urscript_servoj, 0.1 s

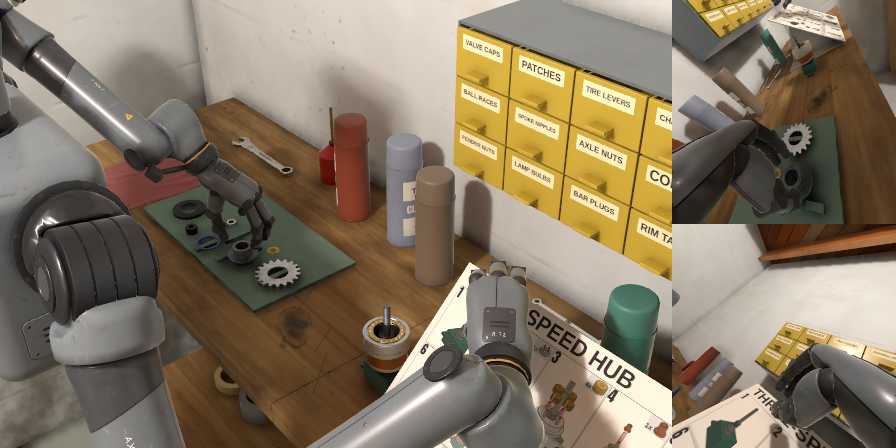R joints -10 22 41 120 109 -71 -56, 472 -359 1131, 62 55 -56, 40 39 83, 12, tips 17 32 124, 25 61 124, 6 61 124, -14 61 121. L joints 74 92 -110 134 55 -16 19, 443 193 960, 1 0 -100, -57 82 -1, 44, tips 17 -16 124, 26 -77 125, 6 -77 125, -13 -40 67. Torso joints 753. Base. Camera -139 -918 1780, 48 69 -54, 80 -60 -5
servoj([-0.1826, 0.3836, 0.7100, 2.0990, 1.9043, -1.2407, -0.9834]) # right
rq_move(222) # right
set_thumb([0.017, 0.032, 0.124]) # right
set_index([0.025, 0.061, 0.124]) # right
set_middle([0.006, 0.061, 0.124]) # right
set_ring([-0.014, 0.061, 0.121]) # right
servoj([1.2913, 1.6019, -1.9188, 2.3358, 0.9654, -0.2842, 0.3231]) # left
rq_move(138) # left
set_thumb([0.017, -0.016, 0.124]) # left
set_index([0.026, -0.077, 0.125]) # left
set_middle([0.006, -0.077, 0.125]) # left
set_ring([-0.013, -0.040, 0.067]) # left
set_torso([0.753])
set_base([0.000, 0.000, 0.0000])

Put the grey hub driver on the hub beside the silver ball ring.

set_thumb([0.017, 0.032, 0.123]) # right
set_index([0.025, 0.061, 0.125]) # right
set_middle([0.006, 0.061, 0.125]) # right
servoj([1.2691, 1.5878, -1.9115, 2.3195, 0.9402, -0.2757, 0.3388]) # left
rq_move(137) # left
